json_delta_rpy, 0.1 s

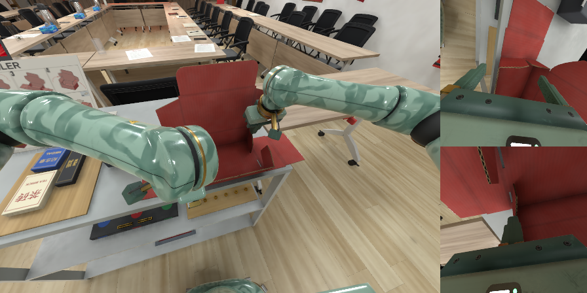R 586 -180 86, 35 7 -93, -16 99 1, 0. L 416 39 115, 46 8 -88, 87 14 47, 110. Base. Head -8 48. Camera 213 -10 437, 66 -9 -75, -13 -99 0

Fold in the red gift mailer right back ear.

{"left": {"position": {"x": 3.7, "y": 1.0, "z": -8.2}, "rotation": {"roll": 0.0, "pitch": 0.3, "yaw": 0.0}}}
